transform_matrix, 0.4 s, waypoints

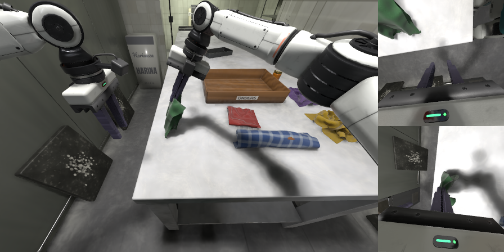R 577 59 157, 0 41 -91, 1 -91 -41, 2. L 428 220 139, 0 0 -100, -100 0 0, 40. Base. Head 0 45. Camera 152 0 428, 71 0 -71, 0 -100 0
right matrix: 1.000 0.006 0.005 0.577 0.004 -0.910 0.415 0.059 0.007 -0.415 -0.910 0.157; gripper: 0.002
left matrix: 0.004 -1.000 0.004 0.428 -1.000 -0.004 -0.003 0.220 0.003 -0.004 -1.000 0.139; gripper: 0.040
base: 0.000 0.000 0.000
head: -0.001 0.784

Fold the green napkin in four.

right matrix: 1.000 0.002 -0.002 0.579 0.003 -0.888 0.460 0.032 0.000 -0.460 -0.888 0.132; gripper: 0.000
left matrix: 0.005 -1.000 0.004 0.427 -1.000 -0.005 -0.002 0.220 0.002 -0.004 -1.000 0.139
head: -0.003 0.783
